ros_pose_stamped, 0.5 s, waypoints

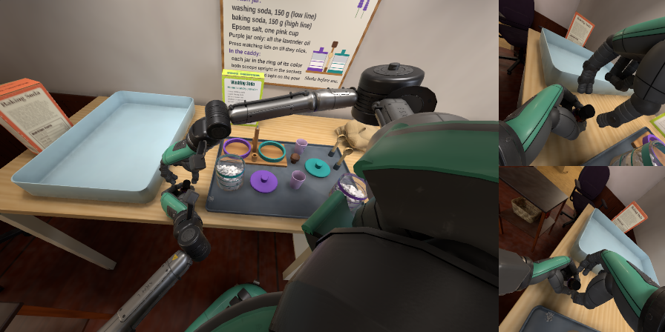R 443 -145 96, 0 -1 -100, 71 70 -1, 40, tips 14 19 124, 24 74 125, 7 75 125, -10 41 66, -21 39 59. L 468 -155 30, 59 -70 -40, -76 -64 1, 0, tips 8 -33 122, 19 -46 120, 6 -46 60, -10 -43 55, -22 -42 50. Base. Head -42 42. Camera 114 -56 495, 46 -50 -73, -66 -74 8
right_pose: {position: {x: 0.4427, y: -0.1453, z: 0.0955}, orientation: {x: -0.386, y: -0.923, z: 0.004, w: 0.000}}
right_gripper: {position: 0.0404}
right_thumb: {thumb_x: 0.0145, thumb_y: 0.0190, thumb_z: 0.1245}
right_index: {index_x: 0.0238, index_y: 0.0742, index_z: 0.1254}
right_middle: {middle_x: 0.0068, middle_y: 0.0747, middle_z: 0.1254}
right_ring: {ring_x: -0.0099, ring_y: 0.0405, ring_z: 0.0657}
right_little: {little_x: -0.0211, little_y: 0.0395, little_z: 0.0594}
left_pose: {position: {x: 0.4682, y: -0.1549, z: 0.0300}, orientation: {x: 0.759, y: -0.351, z: 0.497, w: 0.234}}
left_gripper: {position: 0.0000}
left_thumb: {thumb_x: 0.0076, thumb_y: -0.0333, thumb_z: 0.1221}
left_index: {index_x: 0.0186, index_y: -0.0463, index_z: 0.1198}
left_middle: {middle_x: 0.0061, middle_y: -0.0462, middle_z: 0.0603}
left_ring: {ring_x: -0.0099, ring_y: -0.0429, ring_z: 0.0554}
left_little: {little_x: -0.0219, little_y: -0.0422, little_z: 0.0504}
base: {forward: 0.0000, left: 0.0000, turn_left: 0.000}
head: {pan: -0.733, tilt: 0.734}

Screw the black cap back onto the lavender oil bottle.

right_pose: {position: {x: 0.4404, y: -0.1466, z: 0.0760}, orientation: {x: -0.386, y: -0.923, z: 0.004, w: 0.001}}
right_gripper: {position: 0.0402}
right_thumb: {thumb_x: 0.0146, thumb_y: 0.0191, thumb_z: 0.1245}
right_middle: {middle_x: 0.0074, middle_y: 0.0740, middle_z: 0.1254}
right_ring: {ring_x: -0.0100, ring_y: 0.0409, ring_z: 0.0650}
right_little: {little_x: -0.0217, little_y: 0.0393, little_z: 0.0587}
left_pose: {position: {x: 0.4687, y: -0.1546, z: 0.0269}, orientation: {x: 0.759, y: -0.350, z: 0.497, w: 0.235}}
left_thumb: {thumb_x: 0.0118, thumb_y: -0.0610, thumb_z: 0.1116}
left_index: {index_x: 0.0215, index_y: -0.0291, index_z: 0.1093}
left_middle: {middle_x: 0.0062, middle_y: -0.0453, middle_z: 0.0626}
left_ring: {ring_x: -0.0102, ring_y: -0.0425, ring_z: 0.0558}
left_little: {little_x: -0.0218, little_y: -0.0423, little_z: 0.0507}
